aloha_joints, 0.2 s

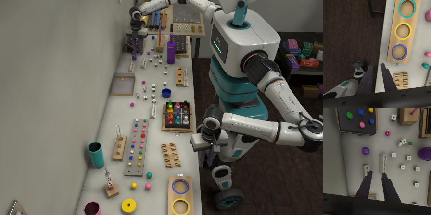R joints 106 67 -121 80 -80 75 -56, 474 -484 105, -1 1 -100, -92 40 1, 30. L joints 116 98 -120 127 -95 89 -57, 299 419 123, 0 0 -100, 100 5 0, 25. Torso joints 386. Base. Camera 578 1018 1029, -12 -72 -69, -99 17 0
[2.027, 1.715, -2.093, 2.216, -1.662, 1.556, -1.000, 0.20, 1.844, 1.163, -2.108, 1.395, -1.402, 1.317, -0.984, 0.23, 0.386, 0.000, 0.000, 0.000]

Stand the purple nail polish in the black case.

[2.026, 1.714, -2.093, 2.215, -1.662, 1.555, -1.001, 0.20, 1.792, 1.133, -2.084, 1.192, -1.361, 1.318, -1.100, 0.23, 0.386, 0.000, 0.000, 0.000]
